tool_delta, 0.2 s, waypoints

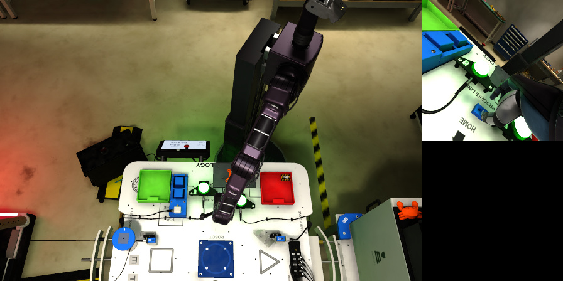R 35 1467 427, 0 100 0, 1 0 100, 17, tips 12 19 105, 12 61 106, 5 37 62, -8 34 55, -18 33 50. Base. Camera 1523, 0 89 46, 100 0 0

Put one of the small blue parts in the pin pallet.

R500500503500500500499t500500500i500500500m500500500r500500500l501500499 B500500500
